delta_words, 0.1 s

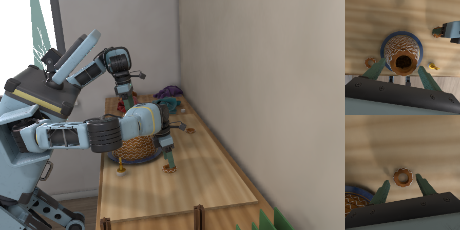R -35 597 1181, 17 98 5, 28 0 -96, 70. L -199 429 1354, 16 99 0, -1 0 -100, 88. Base. Camera 652, -1 32 95, 100 4 0

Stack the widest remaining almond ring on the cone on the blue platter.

R right 0 L left 16 up 15 away 34 tipleft 3 close 4 B500500500
